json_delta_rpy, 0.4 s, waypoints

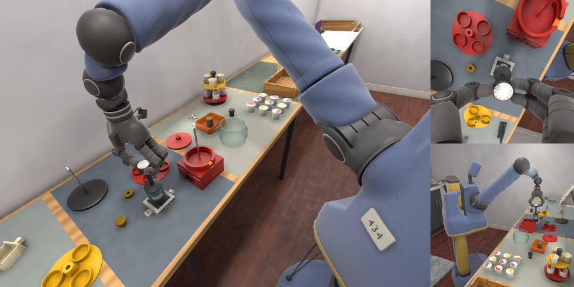R 631 -359 181, 0 -1 -100, -86 50 0, 29, tips 0 -26 158, 15 25 160, -15 26 160. Base. Camera 465 77 579, -9 -77 -63, -98 18 -8

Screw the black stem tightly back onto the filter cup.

{"arm": {"position": {"x": -0.1, "y": 0.5, "z": 0.3}, "rotation": {"roll": 0.2, "pitch": -0.4, "yaw": -45.0}, "grip": 0.10, "thumb": {"thumb_x": 0.0, "thumb_y": 14.8, "thumb_z": -6.9}, "index": {"index_x": 0.0, "index_y": -14.0, "index_z": -6.2}, "middle": {"middle_x": 0.0, "middle_y": -14.0, "middle_z": -6.2}}}
